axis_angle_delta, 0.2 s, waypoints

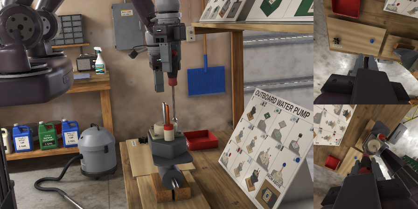R 445 -63 390, -1 -1 -100, -71 -70 1, 33. L 437 184 284, 0 0 -100, 1 -100 0, 19. Base. Camera 267 -1110 533, 12 97 -23, 99 -14 -7

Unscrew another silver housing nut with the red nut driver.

right position: 0.0 0.1 0.0; rotation: 0.02 0.01 1.00 52.7; gripper: 2.3
left position: 0.0 0.0 0.0; rotation: -0.38 -0.06 -0.92 0.1
base: 0.0 0.0 0.0
